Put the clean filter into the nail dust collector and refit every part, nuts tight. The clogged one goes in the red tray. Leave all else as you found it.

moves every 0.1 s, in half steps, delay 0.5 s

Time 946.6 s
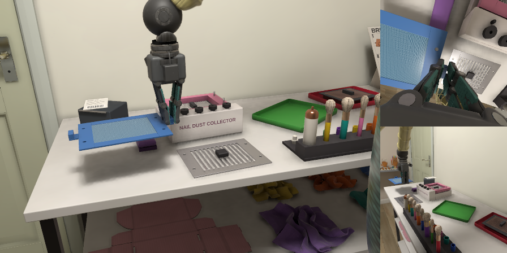C522 R486563439500600501595500532010e586436447

R550500586e553512534
R552500586e553512534
R550498586500502500500e553514534
R549500588e551516531
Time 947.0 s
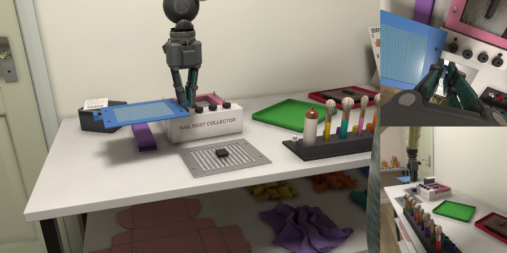C522 R499561461500600500595500531010e599438456

R550500586e550518529
R550498586e548518527
R548498584e544518524
R545500577e541518522
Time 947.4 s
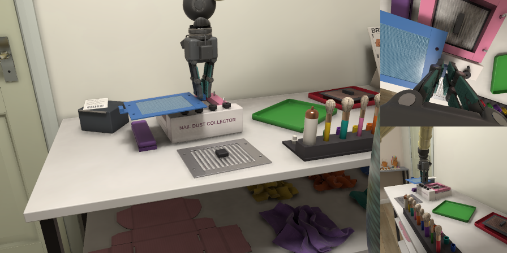C522 R509561478500600500595500531010e610441463

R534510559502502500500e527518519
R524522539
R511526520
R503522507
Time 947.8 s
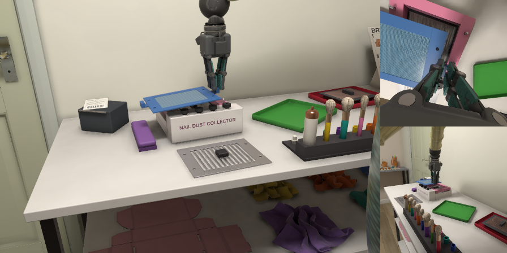C522 R520561497500600500595500531010e621445470

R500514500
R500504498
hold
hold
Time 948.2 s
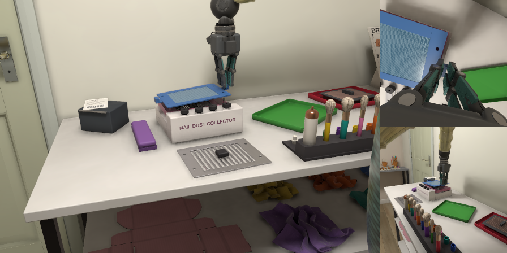C522 R527565509500600500595500530010e625449473

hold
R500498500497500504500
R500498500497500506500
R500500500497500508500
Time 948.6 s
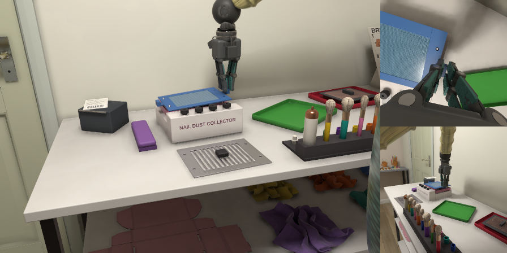C522 R527567509500600500595500530010e624449474

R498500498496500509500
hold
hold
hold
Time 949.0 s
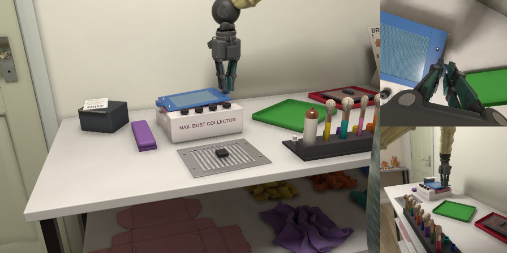C522 R527567509499600499595501530010e625450474

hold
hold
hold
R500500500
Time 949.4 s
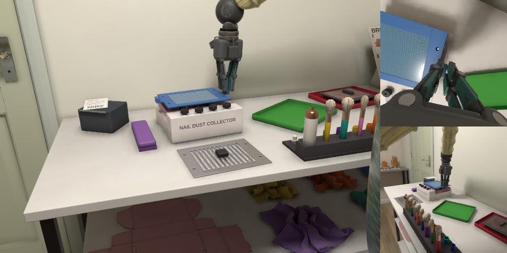C522 R527567509495600498595506530010e628451475

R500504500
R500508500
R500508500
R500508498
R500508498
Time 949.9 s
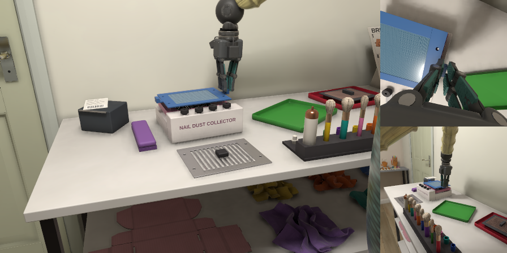C522 R527567509495600498595506530010e628451475

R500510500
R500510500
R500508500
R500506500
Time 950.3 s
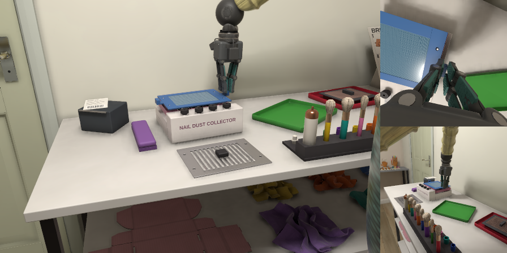C522 R527569509495600498595506530010e627452476

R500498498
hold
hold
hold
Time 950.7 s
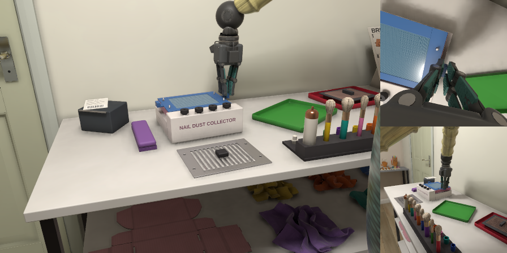C522 R527572509495600498595506530010e627452476

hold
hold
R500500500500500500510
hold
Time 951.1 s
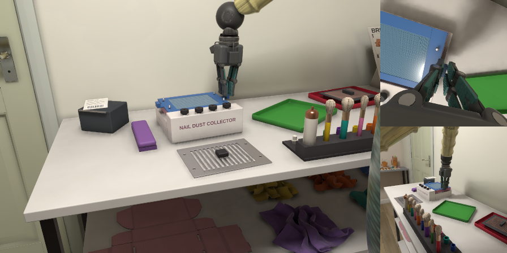C522 R527572509495600498595506530010e627452476

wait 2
R500496500
R498486498
R499472496
R497460483
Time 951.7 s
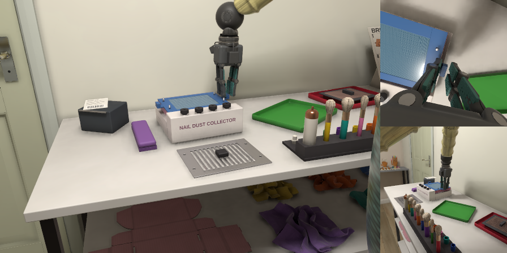C522 R527572509495600498595506530021e627452476

R494458464500500500530
R491472437e500468478
R487486414500500498500e490466474
R485496400e479464468
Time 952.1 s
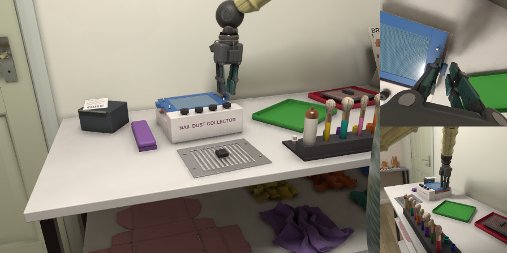C522 R527569509495600498595506530021e627451475

R482498395500500498500e472462463
R484500394500500498500e470464462
R484500394500500498500e468466462
R484500394500500498500e464466461
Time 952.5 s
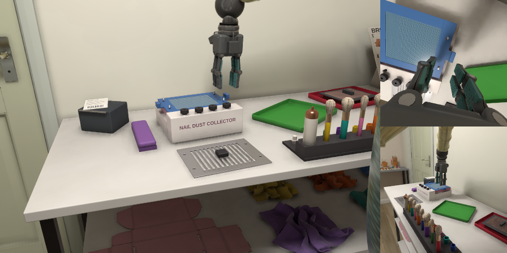C522 R525563496495600498595505530050e627444470

R484500394e463468459
R484502394498500498500e461472456
R484508396498500498500e455476457
R486524408500500498500e447486464
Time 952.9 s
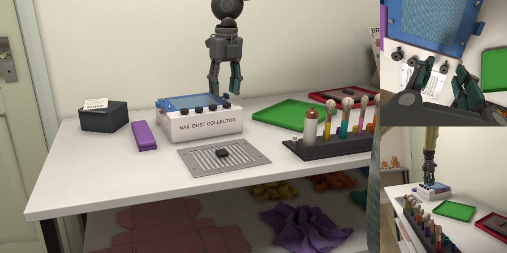C522 R521562473496600499595504530051e620435461

R489544425
R493566450
R497572473498500498500
R498558489e455524502
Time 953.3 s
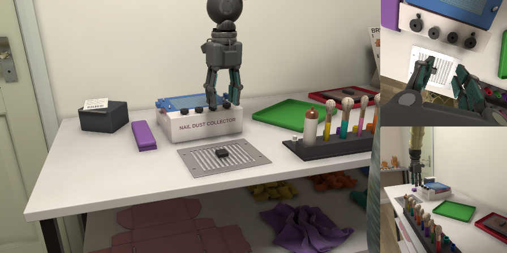C522 R518563449498600499595502530051e610428451

R498536498500500498500e473518505
R502516500
R502504500
R500500500
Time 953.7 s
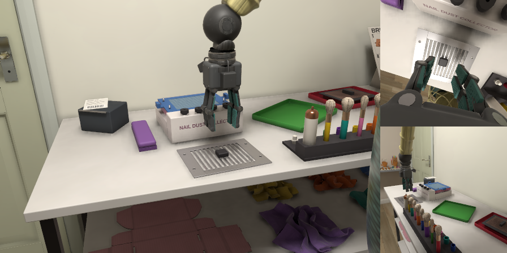C522 R516576437499600500596501529051e596430446

hold
hold
R500512500500500500492
R500524500
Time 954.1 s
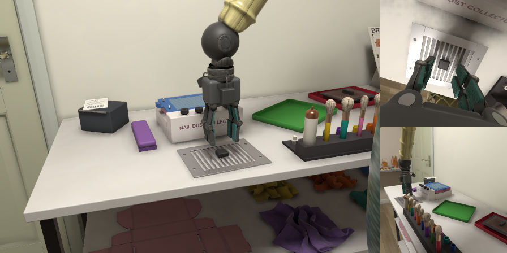C522 R516581437500600500596500529051e593432446

R500534502
R500536500
R500532500
R500524500
R500512500e493508503
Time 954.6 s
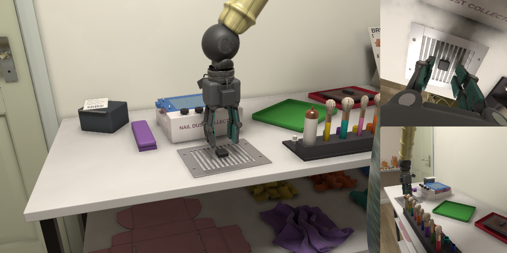C522 R516584437500600500596500529043e591433447

Re499504504
hold
hold
R500500498500500500477
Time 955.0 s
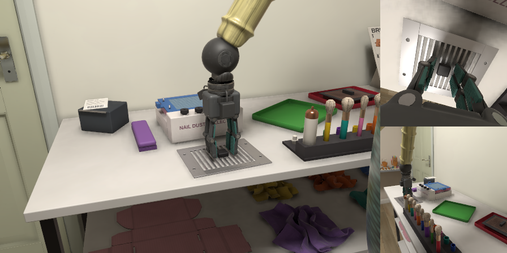C522 R516591438500600500596500529043e586436447

hold
hold
hold
hold
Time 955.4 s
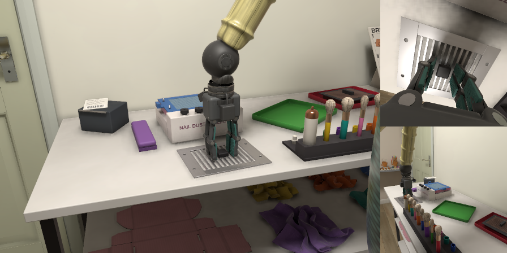C522 R516591437500600500596500529043e586437447

hold
hold
hold
R500490500
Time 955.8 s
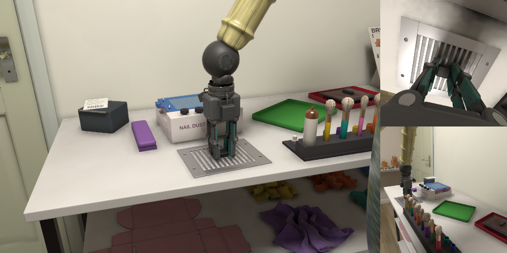C522 R516591437500600500596500529028e586437447

R500476500
R500454500
R500432500e547472498
R497414504e561468499
R497408508e565468499
R492416525e557478508
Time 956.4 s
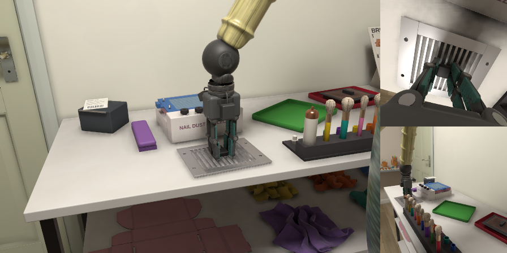C522 R516588437500600500596500529028e587435447

R488432545e546492516
R482456568e532510528
R477474585e518524536
R473488595e507532538
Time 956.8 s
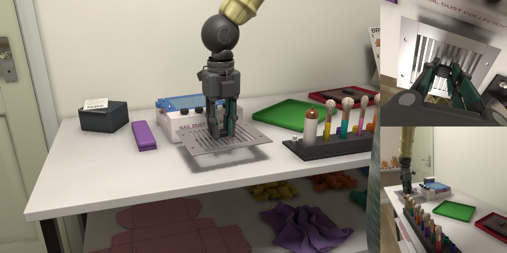C522 R516572438500600500596500530028e599429446

R471496596e500536536
R471500596e496536534
R473500595e492538533
R473500595e492538533
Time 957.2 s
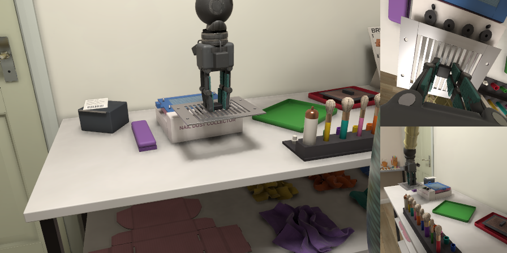C522 R511561455500600499596500530028e607430452

R473500595e488540530
R473500593502498502500e487540526
R477500585e486538524
R482510566502500500500e484534520
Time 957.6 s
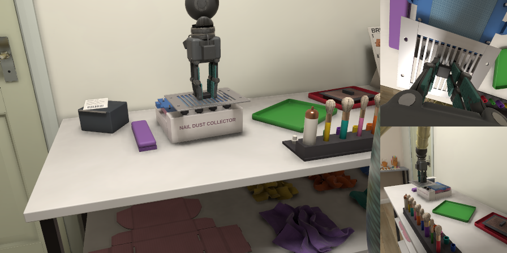C522 R505561476501600499596500530028e606439460

R488520543e483528515
R492526521
R497522506
R498512498
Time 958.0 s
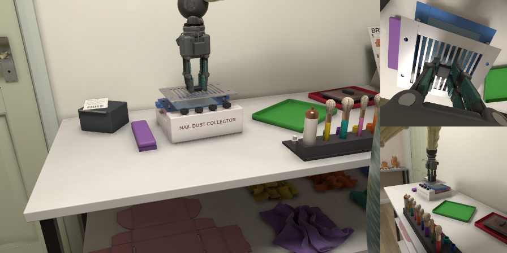C522 R501561494500600499595500530028e604448467

R498502498
hold
hold
hold
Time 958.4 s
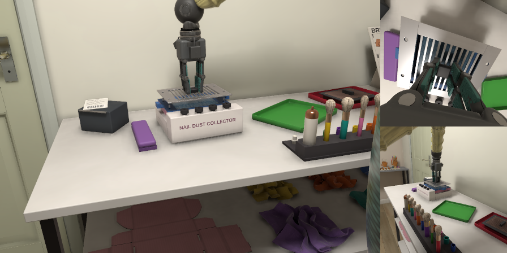C522 R499566500500600500595500530028e601453470

R500500498
R500502498
R500506500
R500508500
R500508500
R500508498
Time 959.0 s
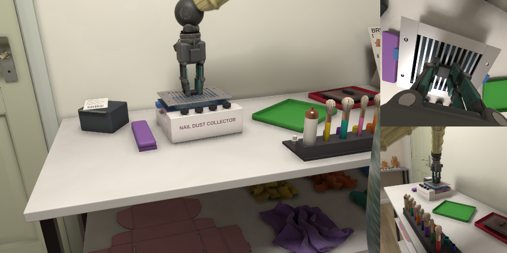C522 R499567500500600500595500530028e600453469

R500508498
R500510500
R500508500
R500508500
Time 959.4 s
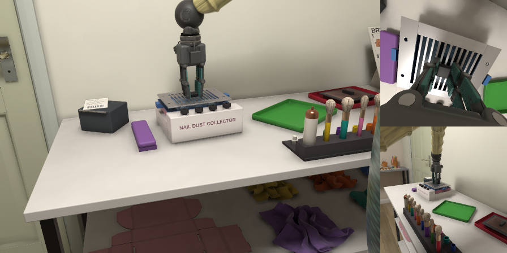C522 R499569500500600500595500530028e600454470

R500498500
hold
R500498500
hold
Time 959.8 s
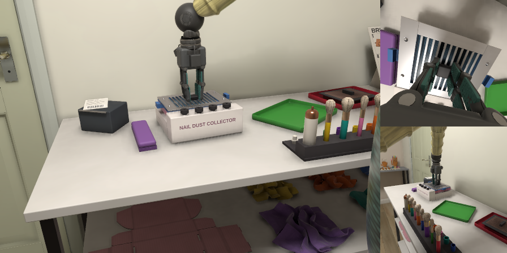C522 R499571500500600500595500530028e599455470

hold
hold
R500496500
hold
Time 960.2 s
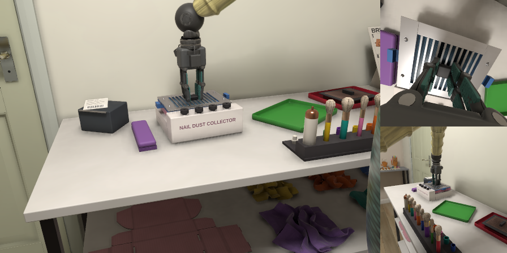C522 R499571500500600500595500530028e599455470

R502496498
R502500498
R500504500
R500508500
R500508498
R500498500500500500500
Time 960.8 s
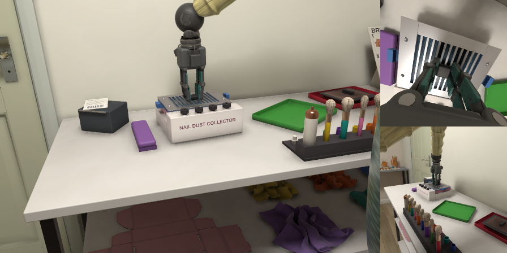C522 R499571500500600500595500530028e599455470

R498498500500500498500
hold
R500498498
hold
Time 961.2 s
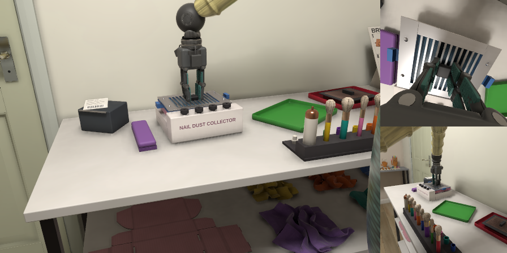C522 R499571500498600499595502530028e600455471

hold
R500498500502500500510
R500498498502500498500
R500498498
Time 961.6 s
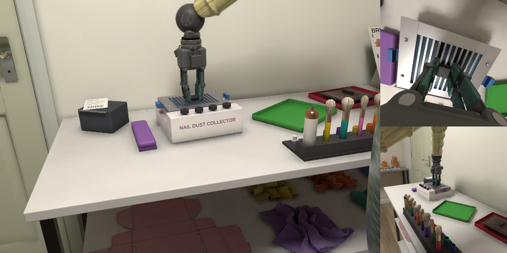C522 R499572500500600499595501530028e599455470

hold
R500500500
R500490500
R500478498
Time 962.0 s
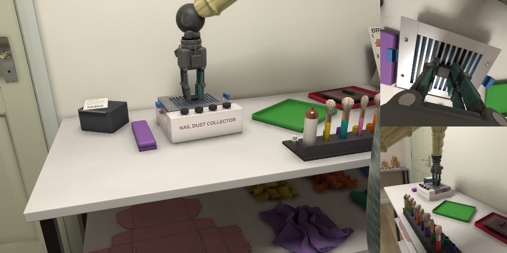C522 R499571500499600500595501530033e599455470

R499466496
R498462489
R495470473
R490484454e497482485
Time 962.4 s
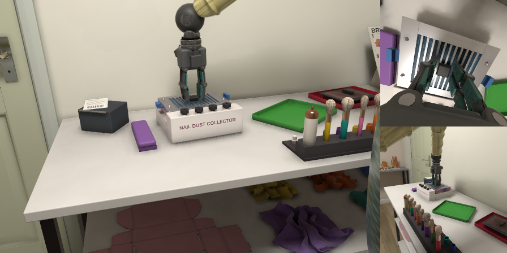C522 R499571500500600500595500530038e599454469

R485494434500502500500e489480480
R484500420e483476473
R482498409e479474468
R482498409e477474468
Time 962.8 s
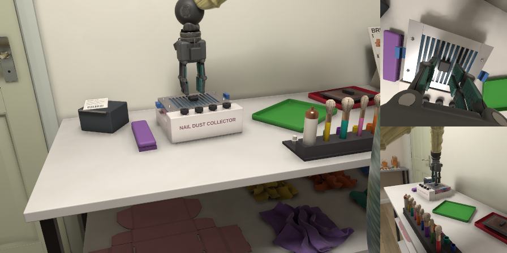C522 R499564497500600500595500530038e600450467

R485504424e478480474
R488508441e480488478
R493512462e486498489
R497514481
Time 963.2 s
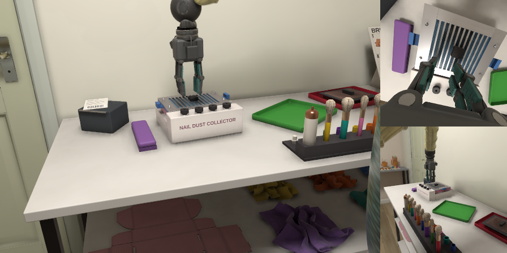C522 R496563483500600500596500529038e597444461

R499510496
hold
R500500500
hold
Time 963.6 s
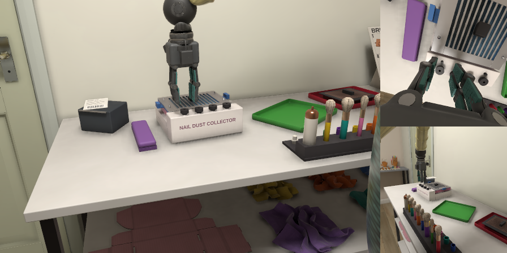C522 R492564468500600501596500529038e592441456

hold
hold
R500510498500502500492
R500518498
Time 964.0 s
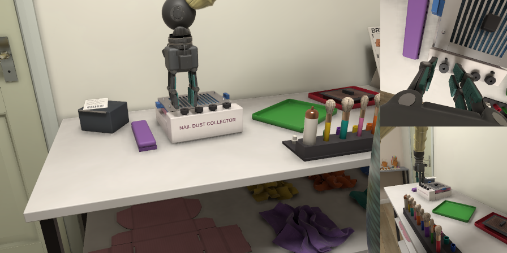C522 R492566466500600500596500529038e592442456

R500522498
R500520500
R502512500
hold
hold
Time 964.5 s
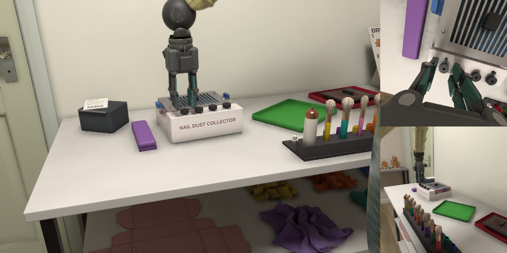C522 R492568466500600500596500529030e591442456

R500500500500500500488
R498500500
hold
hold
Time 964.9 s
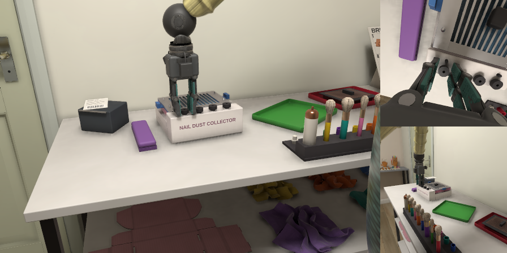C522 R493571466500600500596500529030e590443456

hold
hold
R500486500
R500474500500496500500
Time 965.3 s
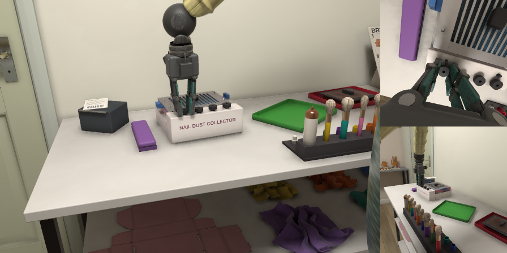C522 R492571466500600500596500529022e589444456

R500468502500478500500e520500512
R497472506500454500500e524514527
R492484511500430500500e524530539
R490494512500412500500e520544546
R489500514500404500500e518550548
R491500517500402500500e517550544
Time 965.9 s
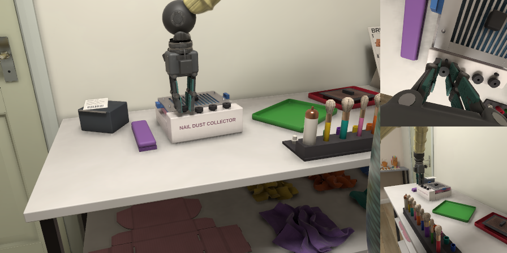C522 R492567466500600500595500532022e592443457

R491500515500402500500e513550539
R490500512500402500500e512548537
R490500512500402500500e509546532
R491502515500402500500e507546530
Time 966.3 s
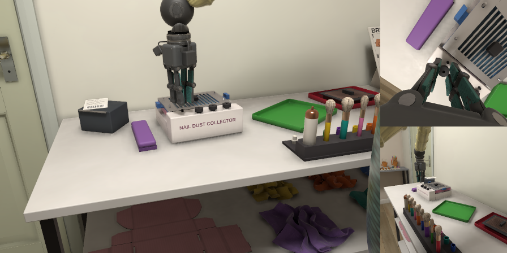C522 R491564469500600500562500578022e597451466

R489502514500400500500e506544525
R489500514500400500500e504542523
R490500512500402500500e504542521
R490500512500402500500e503540519
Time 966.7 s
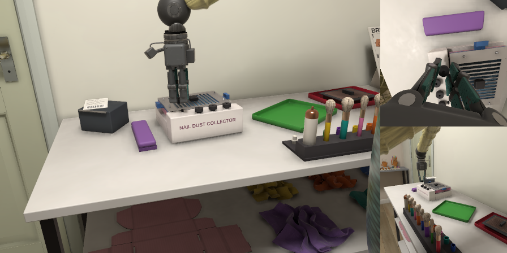C522 R488564472500600500492500600022e600462474

R489500514500402500500e503540519
R489502514500402502500
R491502515500402500500
R491500515500402500500e498534512
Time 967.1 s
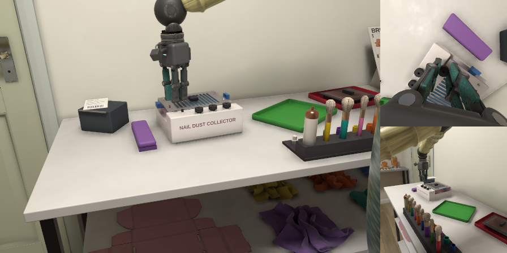C522 R486564475500600500426500567022e601471480

R490500512500402500500e500540514
R489502514500402500500e498532510
R492504513500400500500e497528508
R490506510500406500500e497530508
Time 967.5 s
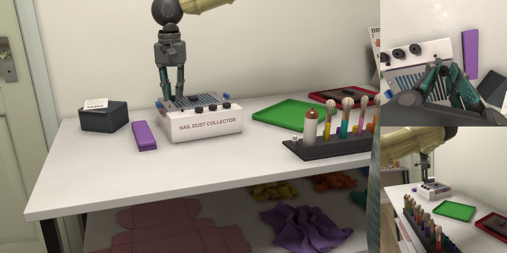C522 R484564479500600500401500489022e600479483

R492514511500428500500
R495518507500454500500
R498512502500478500500
hold
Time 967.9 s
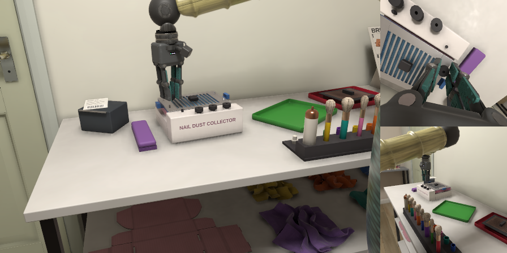C522 R482564482500600500428500431022e600486485

hold
hold
hold
R500504500
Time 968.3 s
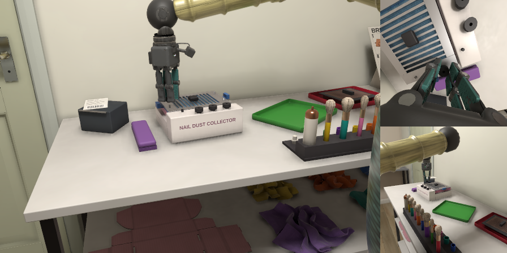C522 R481567484501600500468500405022e599491486

R502508500
R502510500
R500510500
R500510498
R500510500
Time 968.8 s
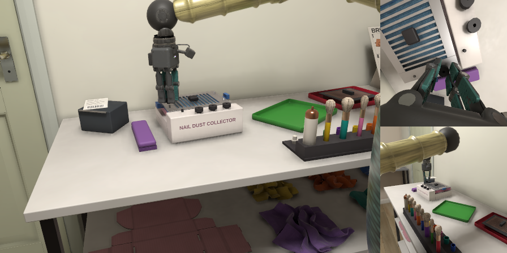C522 R481567484500600500468500405022e599491486

R500506500
hold
hold
R500504500500532500500e502502500
